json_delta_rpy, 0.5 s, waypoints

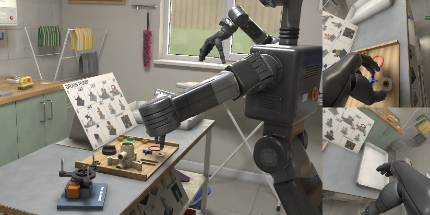R 393 -191 369, 0 0 -100, 100 0 0, 96, tips 15 -12 123, 21 106 124, 4 106 125, -13 107 122, -28 104 102. L 389 174 65, 0 0 -100, -74 67 0, 45, tips 15 -17 125, 24 -77 125, 6 -77 126, -10 -40 66, -21 -39 59. Base. Camera -451 1282 539, 59 -77 -23, -79 -61 4

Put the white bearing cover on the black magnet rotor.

{"right": {"position": {"x": 0.0, "y": 0.1, "z": 0.0}}, "left": {"position": {"x": -1.1, "y": -0.3, "z": -40.2}, "thumb": {"thumb_x": 0.1, "thumb_y": 0.8, "thumb_z": 0.2}, "index": {"index_x": 0.0, "index_y": -0.5, "index_z": 0.0}, "middle": {"middle_x": 0.0, "middle_y": -0.2, "middle_z": 0.0}, "ring": {"ring_x": 0.0, "ring_y": 0.1, "ring_z": -0.7}, "little": {"little_x": 0.2, "little_y": 0.0, "little_z": 0.1}}, "base": {"forward": 0.0, "left": -0.1, "turn_left": 0.0}}
